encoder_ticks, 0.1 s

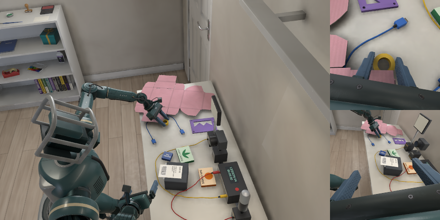R joints 33 44 11 142 -75 84 -25, 313 -137 301, 31 87 -39, 91 -14 40, 110. L joints 97 90 -118 91 -56 35 -52, 475 479 28, 59 -34 -73, -51 -86 -1, 43. Torso joints 257. Base. Camera 377 -829 1342, 6 73 -68, 99 -14 -7
2426,2550,2168,3664,1196,3000,1765,110,3156,3069,706,3088,1413,2445,1457,43,257,0,0,2048

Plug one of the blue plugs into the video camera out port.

2426,2550,2168,3664,1196,3000,1765,110,3169,3076,726,3096,1384,2471,1490,40,257,0,0,2048
